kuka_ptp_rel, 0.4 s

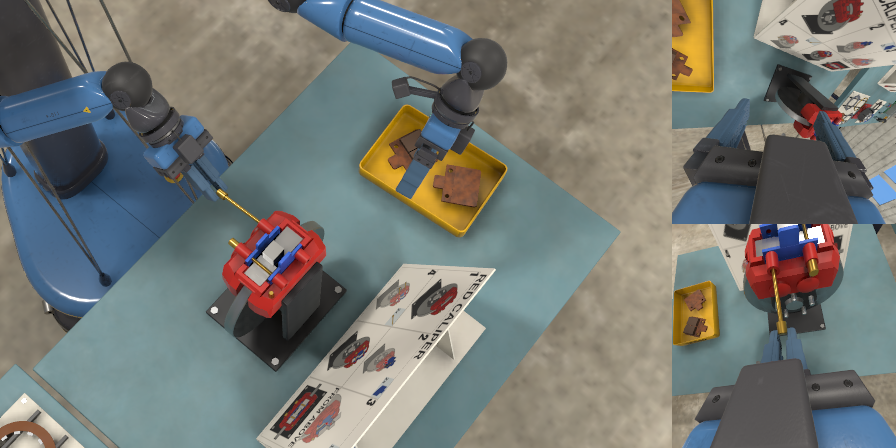R joints -44 -9 124 -30 -80 39, 442 -18 250, 71 1 -70, 1 -100 0, 12. L joints 9 49 54 31 -107 12, 685 199 305, -2 -51 -86, 23 -84 49, 94. Torso joints 768. Base. Camera 950 -411 1716, -20 30 -93, 77 64 4

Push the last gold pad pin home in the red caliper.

R: PTP_REL {A1 2.41, A2 4.05, A3 0.65, A4 4.54, A5 -7.47, A6 -3.89}
R: GRIP(0.0)
L: PTP_REL {A1 0.00, A2 0.03, A3 -0.07, A4 -0.01, A5 0.03, A6 -0.01}
